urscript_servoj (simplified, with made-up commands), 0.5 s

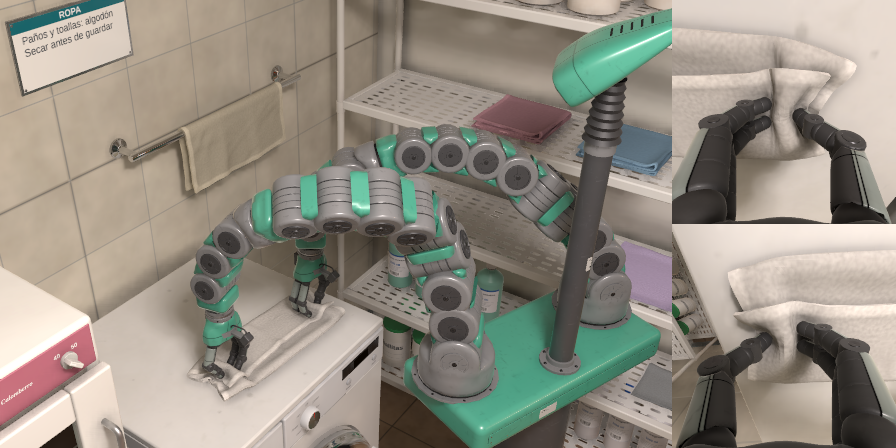R joints -66 16 7 15 -10 23 -49, 411 355 874, 0 2 -100, -31 95 2, 27, tips 0 -22 145, 12 22 147, -12 22 147. L joints 44 7 19 26 -42 19 -105, 326 623 874, 0 -2 -100, -30 95 -2, 23, tips 0 18 145, 12 -22 147, -12 -22 147. Camera -899 1138 2051, 71 -46 -53, -55 -84 0
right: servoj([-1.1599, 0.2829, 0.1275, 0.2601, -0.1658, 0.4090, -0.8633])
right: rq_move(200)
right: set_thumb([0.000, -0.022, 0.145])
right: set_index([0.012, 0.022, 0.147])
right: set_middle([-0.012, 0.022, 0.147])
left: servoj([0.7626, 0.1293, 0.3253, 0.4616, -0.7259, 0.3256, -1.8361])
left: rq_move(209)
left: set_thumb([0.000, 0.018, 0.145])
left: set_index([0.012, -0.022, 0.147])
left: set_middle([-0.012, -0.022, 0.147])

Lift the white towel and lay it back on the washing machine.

right: servoj([-1.1623, 0.2857, 0.1258, 0.2573, -0.1639, 0.4109, -0.8608])
right: rq_move(253)
right: set_thumb([0.000, -0.013, 0.145])
right: set_index([0.012, 0.013, 0.146])
right: set_middle([-0.012, 0.013, 0.146])
left: servoj([0.7639, 0.1293, 0.3209, 0.4652, -0.7256, 0.3207, -1.8267])
left: rq_move(255)
left: set_thumb([0.000, 0.010, 0.146])
left: set_index([0.012, -0.014, 0.146])
left: set_middle([-0.012, -0.015, 0.146])
